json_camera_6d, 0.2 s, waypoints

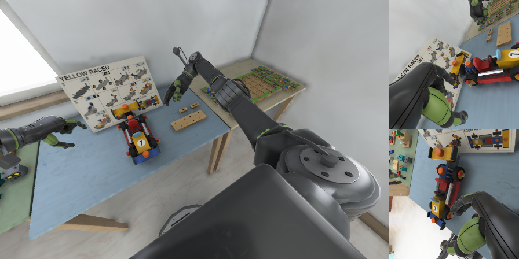R -111 -135 596, -22 87 -45, -66 20 72, 60, tips 15 10 125, 24 84 126, 6 84 125, -10 40 66, -22 40 59. L -443 24 493, 11 33 94, -40 88 -27, 39, tips 15 -10 124, 15 -84 125, 6 -44 74, -10 -40 66, -22 -39 60. Base. Camera 586, 0 -62 -78
{"right": {"position": [-0.111, -0.135, 0.596], "rotation": [-0.720, -0.453, -0.527, -0.659, 0.205, 0.724], "gripper": 0.060, "thumb": [0.015, 0.010, 0.125], "index": [0.024, 0.084, 0.126], "middle": [0.006, 0.084, 0.125], "ring": [-0.010, 0.040, 0.066], "little": [-0.022, 0.040, 0.059]}, "left": {"position": [-0.443, 0.024, 0.493], "rotation": [0.912, 0.343, -0.224, -0.396, 0.878, -0.267], "gripper": 0.039, "thumb": [0.015, -0.010, 0.124], "index": [0.015, -0.084, 0.125], "middle": [0.006, -0.044, 0.074], "ring": [-0.010, -0.040, 0.066], "little": [-0.022, -0.039, 0.060]}, "base": [0.000, 0.000, 0.000]}

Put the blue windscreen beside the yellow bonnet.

{"done": true}
